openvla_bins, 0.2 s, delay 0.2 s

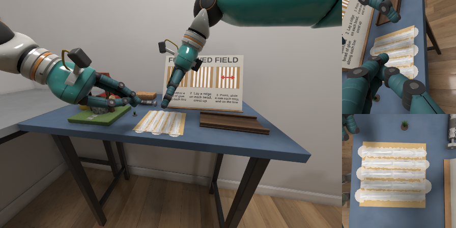R -9 -60 370, -42 79 44, 10 -44 89, 126, tips 0 -90 136, 12 88 137, -12 89 137. L -111 -18 294, 73 41 54, -11 86 -51, 0, tips 0 -25 138, 12 -23 156, -12 -22 156. Base. Head -5 25. Camera 989, 0 -91 -42

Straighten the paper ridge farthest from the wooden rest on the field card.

128 128 128 128 128 128 255 128 128 128 128 128 128 128 128 128 128 128 128 128 128 128 0 128 130 130 128 127 129 128 126 128 128 128 128 128 128
